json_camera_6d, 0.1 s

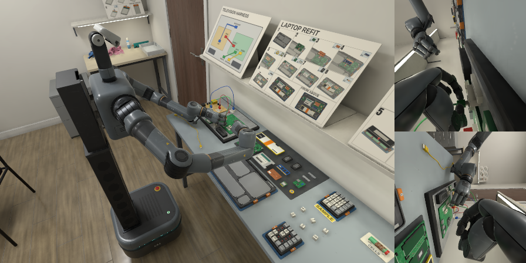R 246 3 1202, 53 11 84, -66 -57 49, 0, tips 13 47 105, 24 46 107, 6 44 75, -13 40 67. L 177 -65 1399, 86 14 49, -42 -36 83, 1, tips 16 -33 108, 25 -56 109, 6 -46 63, -14 -43 56. Base. Camera 877, -6 -78 -62
{"right": {"position": [0.246, 0.003, 1.202], "rotation": [-0.536, 0.812, 0.232, -0.659, -0.574, 0.485], "gripper": 0.000, "thumb": [0.013, 0.047, 0.105], "index": [0.024, 0.046, 0.107], "middle": [0.006, 0.044, 0.075], "ring": [-0.013, 0.040, 0.067]}, "left": {"position": [0.177, -0.065, 1.399], "rotation": [-0.291, 0.921, 0.257, -0.415, -0.364, 0.834], "gripper": 0.001, "thumb": [0.016, -0.033, 0.108], "index": [0.025, -0.056, 0.109], "middle": [0.006, -0.046, 0.063], "ring": [-0.014, -0.043, 0.056]}, "base": [0.000, 0.000, 0.000]}

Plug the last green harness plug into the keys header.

{"right": {"position": [0.246, 0.003, 1.203], "rotation": [-0.537, 0.811, 0.232, -0.659, -0.575, 0.485], "gripper": 0.000, "thumb": [0.017, 0.042, 0.107], "index": [0.024, 0.050, 0.108], "middle": [0.006, 0.044, 0.074], "ring": [-0.013, 0.040, 0.067]}, "left": {"position": [0.178, -0.061, 1.402], "rotation": [-0.293, 0.921, 0.256, -0.416, -0.365, 0.833], "gripper": 0.000, "thumb": [0.024, -0.055, 0.095], "index": [0.024, -0.036, 0.094], "middle": [0.006, -0.046, 0.062], "ring": [-0.014, -0.043, 0.055]}, "base": [0.000, 0.000, 0.000]}
